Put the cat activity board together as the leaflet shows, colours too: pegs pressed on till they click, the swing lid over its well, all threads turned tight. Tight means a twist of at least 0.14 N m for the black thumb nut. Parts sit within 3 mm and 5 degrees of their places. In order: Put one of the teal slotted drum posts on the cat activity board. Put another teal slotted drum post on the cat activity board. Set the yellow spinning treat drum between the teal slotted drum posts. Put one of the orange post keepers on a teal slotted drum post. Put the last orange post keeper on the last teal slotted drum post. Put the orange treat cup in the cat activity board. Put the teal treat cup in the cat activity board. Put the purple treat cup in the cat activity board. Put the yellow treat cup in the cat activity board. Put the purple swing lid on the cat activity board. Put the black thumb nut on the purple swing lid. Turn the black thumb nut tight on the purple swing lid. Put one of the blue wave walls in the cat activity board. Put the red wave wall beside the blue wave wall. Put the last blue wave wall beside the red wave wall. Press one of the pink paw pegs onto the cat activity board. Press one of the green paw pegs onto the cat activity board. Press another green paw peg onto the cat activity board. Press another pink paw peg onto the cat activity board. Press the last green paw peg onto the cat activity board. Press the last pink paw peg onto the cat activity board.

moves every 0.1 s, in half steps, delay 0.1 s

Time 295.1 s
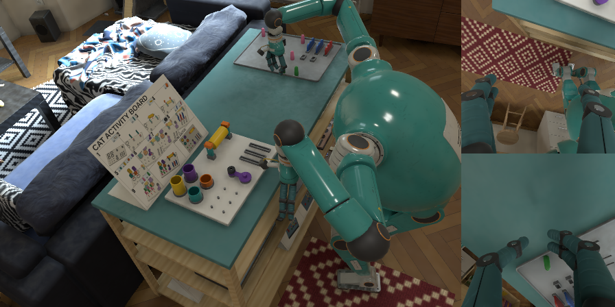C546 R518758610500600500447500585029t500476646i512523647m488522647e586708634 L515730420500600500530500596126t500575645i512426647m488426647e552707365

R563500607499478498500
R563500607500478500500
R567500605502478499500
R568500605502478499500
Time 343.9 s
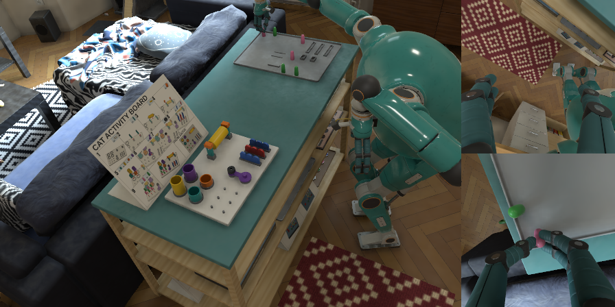C546 R507771718500600501435501424004t500489644i512509646m488511647e569718676 L567730454500600500504500600126t500575645i512426647m488426647e617707411

R501464497
R499446494
R498430483
R498422468
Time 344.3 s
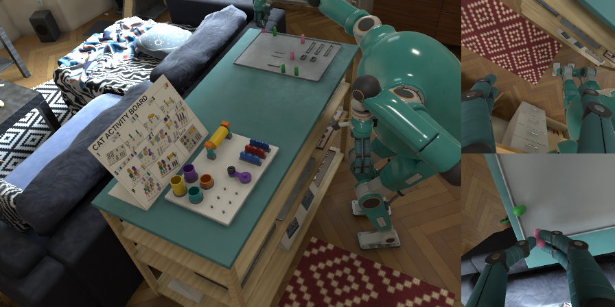C546 R507763717500600501435500424004t500490644i512509646m488511647e568716675 L567730454500600500504500600126t500575645i512426647m488426647e617707411

R497424448498500501500
R496434427e527472509
R492450406e531476509
R491466391
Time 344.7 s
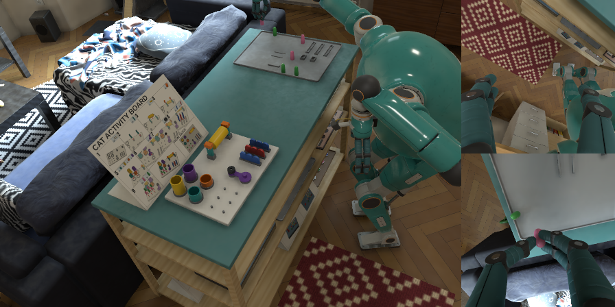C546 R506748706499600500435499424004t500490644i512509646m488511647e572709676 L567730454500600500504500600126t500575645i512426647m488426647e617707411

R492480382
R490490378
R490498378496500500500
R488500379
